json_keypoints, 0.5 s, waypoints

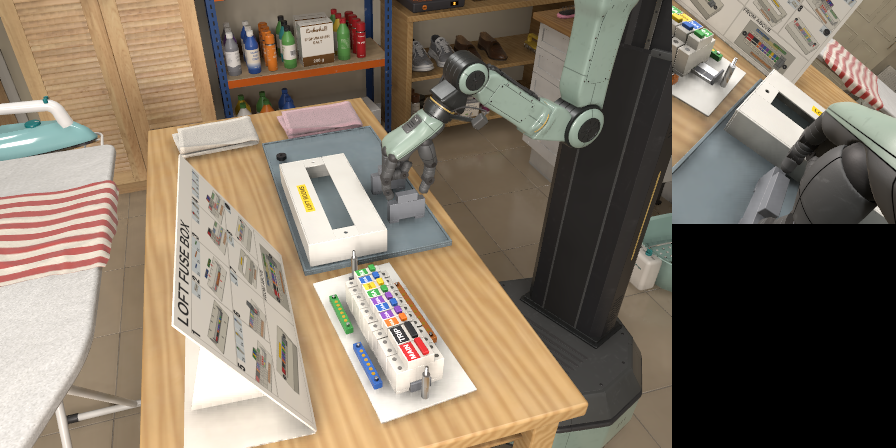R 494 -111 83, 0 0 -100, 92 -39 0, 35, tips 19 19 149, 20 94 150, 7 53 90, -13 48 79. Base. Camera 1196 627 735, -46 -66 -59, -80 60 -5
{"arm": {"points": [494.5, -110.4, 203.2, 468.7, -99.8, 83.3, 519.7, -121.2, 83.2], "thumb": [19.4, 18.7, 148.8], "index": [19.9, 93.8, 150.3], "middle": [7.5, 52.6, 89.5], "ring": [-13.4, 48.3, 79.4]}, "base": [0.0, 0.0, 0.000]}

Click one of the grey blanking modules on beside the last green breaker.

{"arm": {"points": [494.6, -110.5, 197.4, 472.5, -101.6, 77.4, 516.2, -119.6, 77.4], "thumb": [19.4, 25.4, 148.8], "index": [19.3, 86.2, 150.3], "middle": [7.4, 52.8, 88.9], "ring": [-13.4, 48.5, 78.7]}}
